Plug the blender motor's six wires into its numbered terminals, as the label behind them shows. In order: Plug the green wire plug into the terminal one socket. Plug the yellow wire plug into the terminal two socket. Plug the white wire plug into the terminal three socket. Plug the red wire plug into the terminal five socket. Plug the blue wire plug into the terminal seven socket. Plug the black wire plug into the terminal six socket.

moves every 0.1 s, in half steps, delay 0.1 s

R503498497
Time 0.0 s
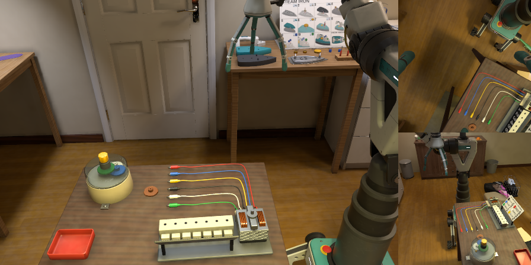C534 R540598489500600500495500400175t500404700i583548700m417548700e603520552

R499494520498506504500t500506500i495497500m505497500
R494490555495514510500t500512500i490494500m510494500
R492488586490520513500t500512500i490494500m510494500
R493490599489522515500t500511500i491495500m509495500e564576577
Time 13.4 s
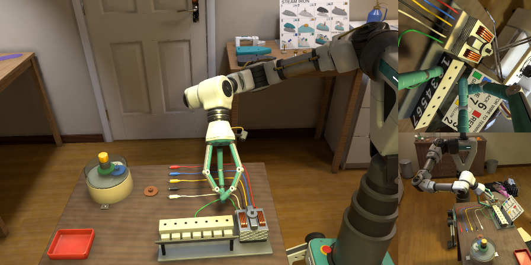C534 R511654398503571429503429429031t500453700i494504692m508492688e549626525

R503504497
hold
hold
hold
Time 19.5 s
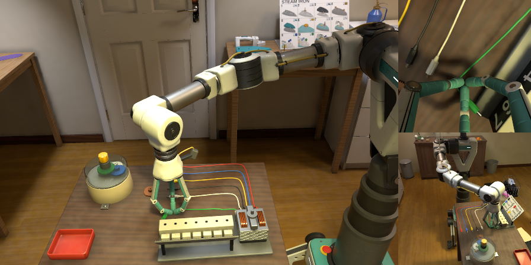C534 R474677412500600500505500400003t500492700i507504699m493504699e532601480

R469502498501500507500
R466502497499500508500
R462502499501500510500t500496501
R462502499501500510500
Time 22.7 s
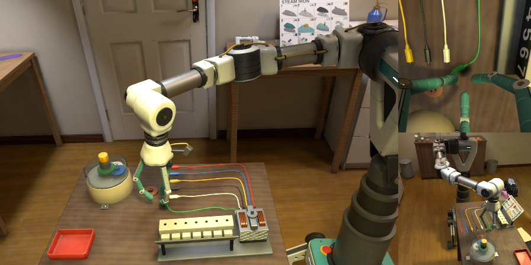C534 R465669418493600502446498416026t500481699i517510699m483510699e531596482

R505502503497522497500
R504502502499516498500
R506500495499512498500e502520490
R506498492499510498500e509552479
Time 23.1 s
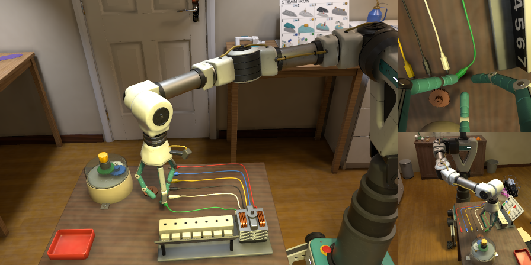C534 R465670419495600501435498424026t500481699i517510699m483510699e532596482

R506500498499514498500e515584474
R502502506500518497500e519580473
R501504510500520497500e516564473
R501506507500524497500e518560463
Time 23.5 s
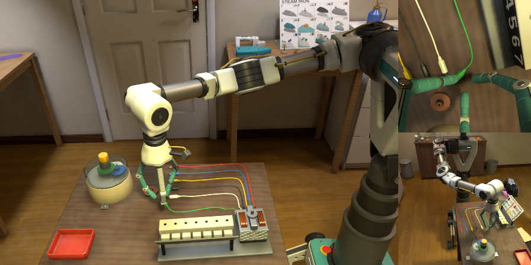C534 R466670418497600501429498430026t500481699i517510699m483510699e534607479

R504510505500528497500e526568451
R504518505499530496500e530566446
R504522505e523546459
R503524503e513524481
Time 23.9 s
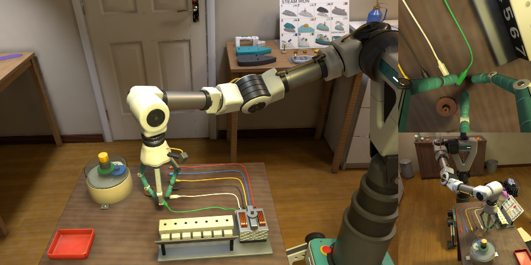C534 R466672420500600500419500441026t500481699i517510699m483510699e538618472

R503522500501504502500
R502520499
R502516499
R502510499
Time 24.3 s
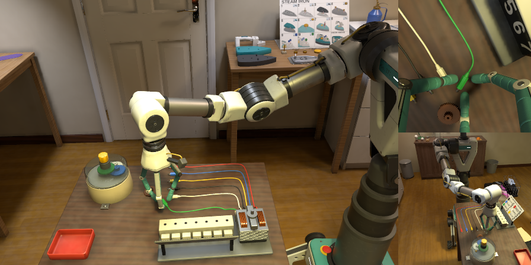C534 R466676420500600500416500445026t500481699i517510699m483510699e540623470

R502506499
hold
hold
Rt500503501i497498501m503498501
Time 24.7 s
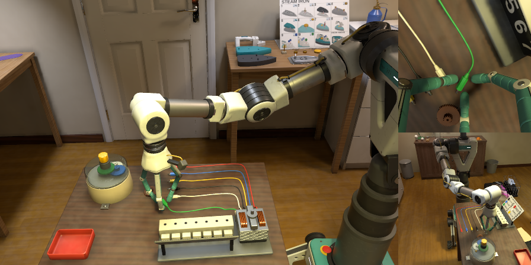C534 R466677420500600500416500445026t500481699i517509699m483510699e540623470

Rt500504501
Ri496498500m504498500
Rt500506500i495497500m505497500
Rt500506500i495497500m505497500
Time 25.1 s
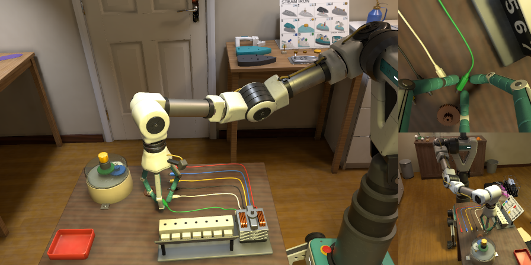C534 R466677420500600500416500445020t500483700i514508700m486508700e540623470

Rt500506500i496497500m504498500
Rt500502499i499500499m501499499
Rt500510496i489494496m510494496
Rt500519492i479487490m520488490
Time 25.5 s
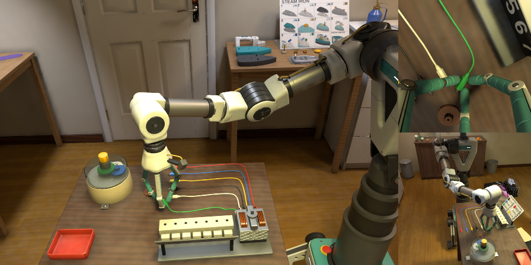C534 R466677420500600500416500445013t500485699i510507699m490506699e540622470

Rt500527489i471482485m529482485
Ri475483486m525483486
hold
hold
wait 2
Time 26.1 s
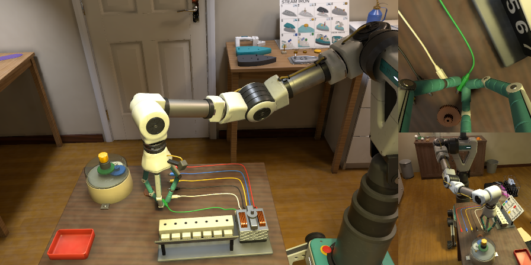C534 R466677420500600500416500445005t500487698i504505697m496505697e540623470

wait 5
R500500497500494500500
R499496496500488500500e492484507
R498492494500470500500e486472512
R495490494501450502500e483462517
R495490491500434500500e482452516
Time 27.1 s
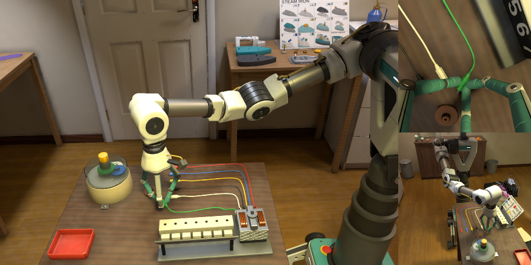C534 R466677420500600500420500440004t500488698i504506697m496505697e539621471

R494490490498424501500e481446511
R492494491500422500500e482444507
R492496491500420500500e489454496
R492498491500420500500
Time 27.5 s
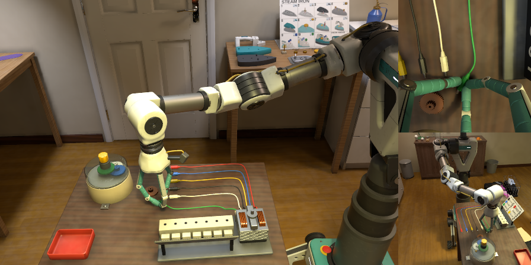C534 R464676418500600501457500410004t500488698i504506697m496505697e535611473

R492500491499422498500
R492502491499432498500
R494506490500444500500
R495508491500466500500
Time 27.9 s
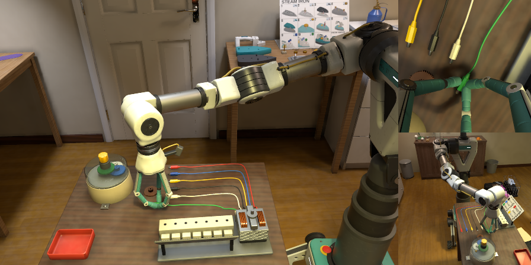C534 R463677417501600500499500400004t500488698i504506697m496505697e535607470

R496508495500482503500
hold
hold
R502504499
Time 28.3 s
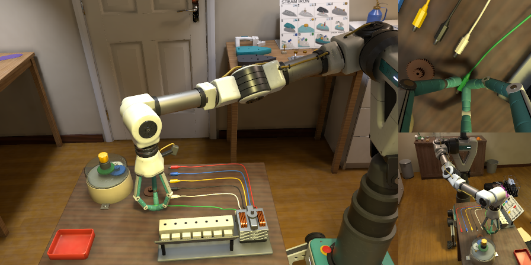C534 R462677416500600500511500401005t500488698i504506697m496506697e535607469

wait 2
R502502499t500521492i480485489m520485489
Rt500507497i495494496m505494496
R502500499t500492500i512504501m488504501
R502498499t500486501i518507502m481507502
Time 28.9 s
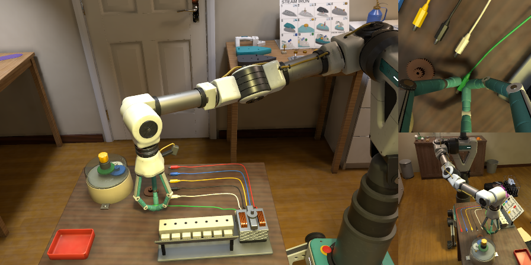C534 R462677416499600500511500401005t500487698i504506697m496506697e535607469

R503494500t500485502i521508503m479508503
R504490499t500488502i515506502m488506502
R504486499i509504501m497502501
R504478499t500501500i501501500m502500500
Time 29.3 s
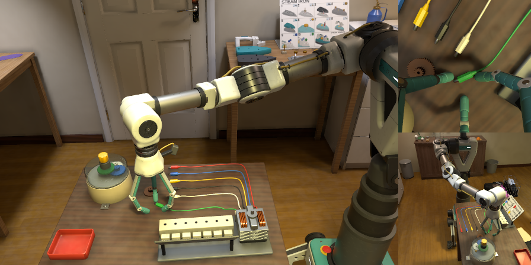C534 R461677416499600500511500401044t500471700i525514699m475514699e535607469

R503470500t500503500i497499500m502499500
R502466499t500503500i496498500
R502466499
R503470497t500501500
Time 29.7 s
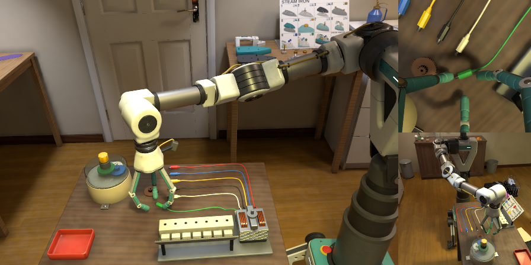C534 R462673416499600500511500401042t500473700i524514700m477513699e534605470

R504480499
hold
hold
hold
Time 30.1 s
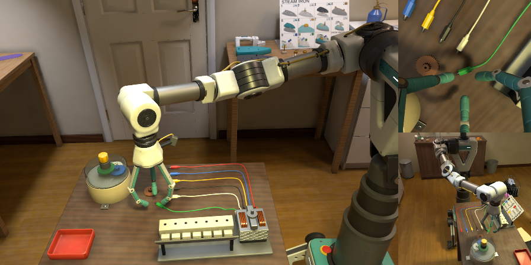C534 R462669416499600500511500401040t500474700i523513700m477513699e534604470

hold
hold
R507500499502520499500t500506500i495498500m504498500
R511504501502540499500
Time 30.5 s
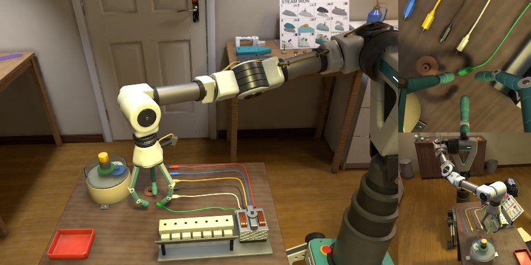C534 R462669416500600500509500400038t500475700i522513700m478513699e534604470

R513508502502564499500t500506500i495498500m504498500
R513510502500578500500t500503499i497498499m503498499
R510512502500584500500t500510497i488493496m512493496
R508516501500578500500t500501500i499499500m501499500
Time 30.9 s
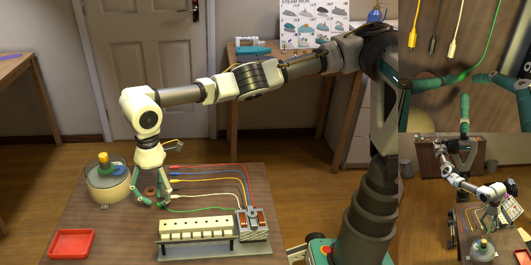C534 R463671417500600500474501404027t500481699i517510699m482510699e534605471

R507520499500554500500t500506498i493496498m507496498
R504522499t500494501i505503502m495503502
R504520499500508500500t500496501
R503518500i505503502
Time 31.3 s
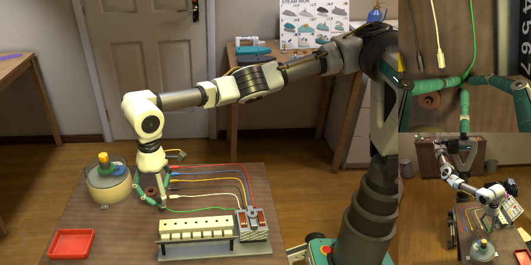C534 R464675417500600500446500416019t500484698i513508698m486508698e535608472

R503514497
R503512497
hold
hold
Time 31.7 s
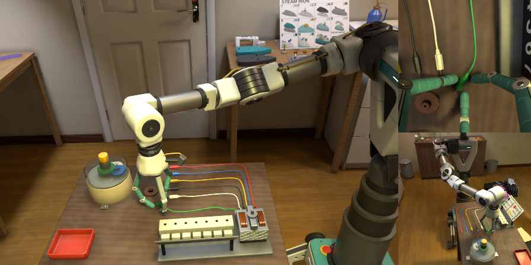C534 R464677417501600500446500416025t500481699i516509699m483509699e535609471

R503504500t500502500i498499500m502499500
Rt500505500i497498500m503498500
hold
Rt500505500i497498500m503498500
R502506499t500505500i497498500m503498500
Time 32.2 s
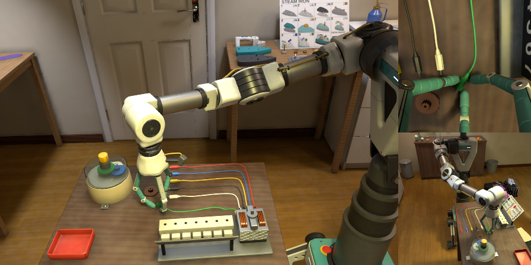C534 R464677417501600500446500416020t500484699i514508699m485508699e535609471

Ri497498500m503498500
Rt500499500i501500500m499501500
R502506499t500509497i490494496m510494496
Rt500518493i479488491m521488491
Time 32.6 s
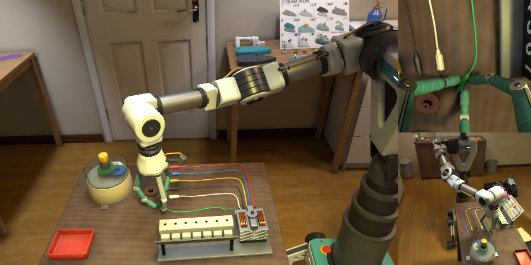C534 R464677417501600500446501416017t500485700i512507699m487507699e535609471

Rt500526489i471483485m528483486
Rt500525490i479484489m520485490
Ri482483490m518484490
Ri483483490
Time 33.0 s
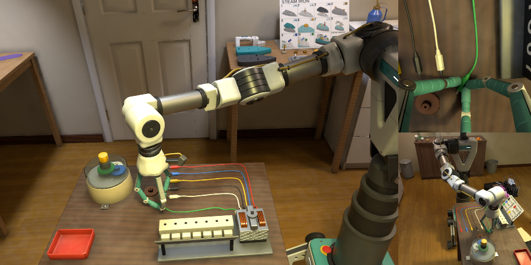C534 R464677417501600500446501416005t500488698i504506696m495505696e535609471

Ri484482490m518483490
hold
Ri484481491m517482491
hold
Ri485481491m516481491
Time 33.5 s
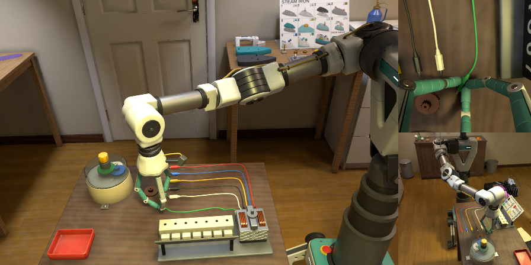C534 R464677417501600500446501416005t500487698i504505696m495505696e535609471

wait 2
R504498502500492500500i486480490m515481490
R503494503500482500500
R500490503500466500500
R496488498500452500500i478485488m522486488
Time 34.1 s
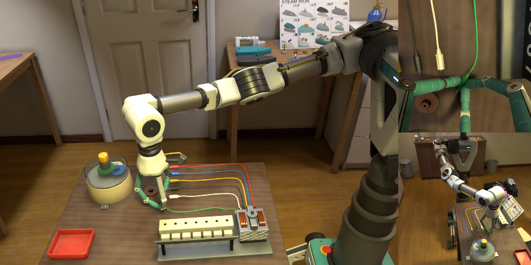C534 R464677417501600500449501414004t500487698i504504697m495504697e535609472

R495488494500436500500
R495490488500426500500
R497492487500416500500
R503496485500412500500
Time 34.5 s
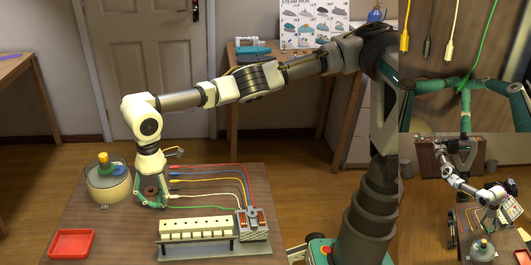C534 R463676417501600500481500402004t500488698i504505697m495505697e534607470

R507496481500410500500
R511496480500410500500
R513496481500416500500e504504486
R514498483500424500500e503508492
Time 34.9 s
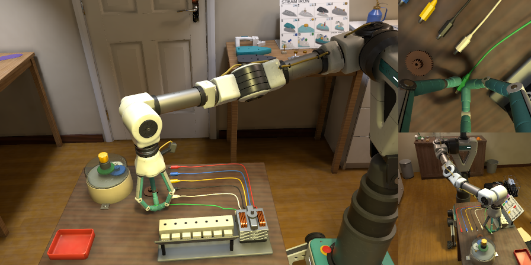C534 R463675414501600501532500405004t500488698i504505697m495505697e534605468

R514500485499440498500e505506493
R512498490500456500500
R508498493500480500500
R503498500500504500500
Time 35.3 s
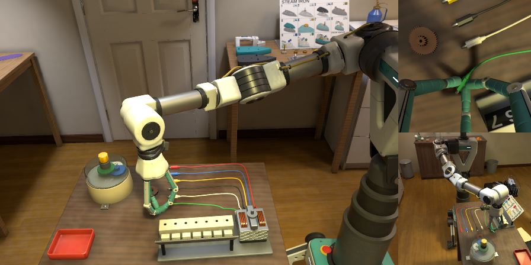C534 R465675412501600500566500425004t500488698i504505697m495505697e535606467

R498500510500534500500
R495500515500558500500
R494502521500574500500
R495502522500578500500
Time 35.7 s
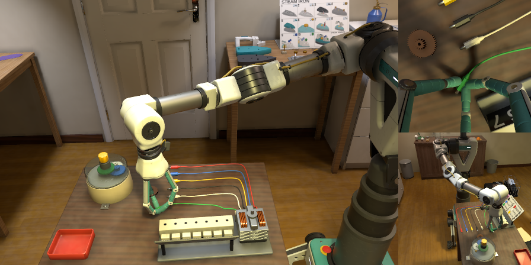C534 R464676413501600500551500414004t500488698i504505697m495505697e535606468

R497504521501574502500
R499504517501564502500
R500506513501548502500
R501506510500532500500
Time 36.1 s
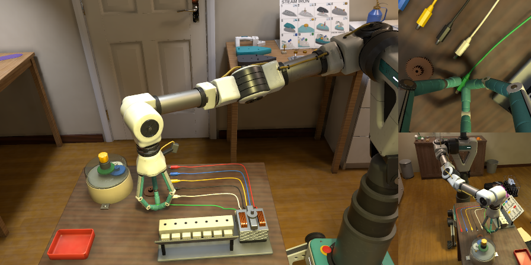C534 R463677416501600500516500401004t500488698i504505697m495505697e535608471

R501502504500516500500
hold
R503500500
hold
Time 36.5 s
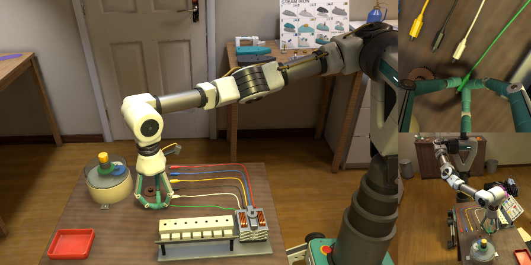C534 R463677418501600500501500400004t500488698i504506697m496505697e535608471

hold
Rt500523491i479484488
R503498500t500515494i488489493m513490493
R503496500t500500499i504499500m496499500
R503494500t500489501i516506502m485506502
R503490497t500488502i518507503m483507503
